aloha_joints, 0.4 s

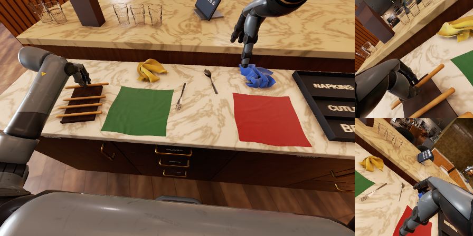R joints 68 67 -29 112 -109 100 -129, 504 -135 317, 0 0 -100, 100 0 0, 96, tips 17 -13 122, 29 106 123, 6 107 125, -18 107 121. L joints 12 51 2 99 41 -73 19, 594 478 67, 1 1 -100, -99 -17 -1, 6, tips 17 -35 123, 24 -58 125, 6 -57 124, -13 -54 121. Torso joints 706. Base. Head 5 56. Camera 121 6 529, 56 5 -83, 8 -100 0
[0.201, 0.893, 0.036, 1.727, 0.711, -1.267, 0.328, 0.06, 0.017, -0.035, 0.123, 0.024, -0.058, 0.125, 0.006, -0.057, 0.124, -0.013, -0.054, 0.121, 1.192, 1.167, -0.500, 1.962, -1.901, 1.754, -2.251, 1.00, 0.017, -0.013, 0.122, 0.029, 0.106, 0.123, 0.006, 0.107, 0.125, -0.018, 0.107, 0.121, 0.706, 0.000, 0.000, 0.000, 0.083, 0.974]

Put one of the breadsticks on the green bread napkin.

[0.205, 0.847, -0.042, 1.873, 0.653, -1.329, 0.408, 0.00, 0.018, -0.041, 0.122, 0.025, -0.054, 0.123, 0.006, -0.056, 0.123, -0.013, -0.052, 0.120, 1.192, 1.167, -0.500, 1.962, -1.901, 1.753, -2.251, 1.00, 0.017, -0.013, 0.122, 0.029, 0.106, 0.124, 0.006, 0.107, 0.125, -0.018, 0.107, 0.121, 0.706, 0.000, 0.000, 0.000, 0.083, 0.974]
